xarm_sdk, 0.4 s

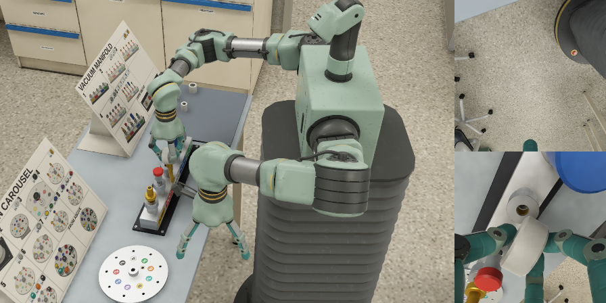R 469 -89 985, -2 10 -100, -98 22 4, 18, tips 0 -23 147, 10 11 143, -9 11 143. L 325 360 1162, 0 0 -100, 0 -100 0, 142, tips 0 82 147, 71 -41 147, -71 -41 147. Base. Camera 298 1178 2190, 0 -73 -68, -100 -1 1
right.set_servo_cartesian([468.5, -88.9, 984.7, 177.7, 5.1, -102.8])
right.set_gripper_position(109)
right.move_thumb(0.0, -22.9, 146.6)
right.move_index(10.0, 10.7, 142.7)
right.move_middle(-8.7, 10.7, 142.7)
left.set_servo_cartesian([325.4, 359.7, 1162.1, 179.8, 0.0, 0.1])
left.set_gripper_position(850)
left.move_thumb(0.0, 82.0, 146.6)
left.move_index(71.1, -41.1, 146.5)
left.move_middle(-71.1, -41.0, 146.5)
base.move(0.0, 0.0, 0.0)

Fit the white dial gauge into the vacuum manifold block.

right.set_servo_cartesian([467.7, -88.8, 980.0, 176.9, 5.4, -102.9])
right.set_gripper_position(20)
right.move_thumb(0.0, -14.9, 143.6)
right.move_index(11.5, 6.6, 142.6)
right.move_middle(-10.4, 5.6, 142.6)
left.set_servo_cartesian([325.9, 359.8, 1161.9, 179.9, 0.0, 0.1])
base.move(0.1, 0.1, 0.0)
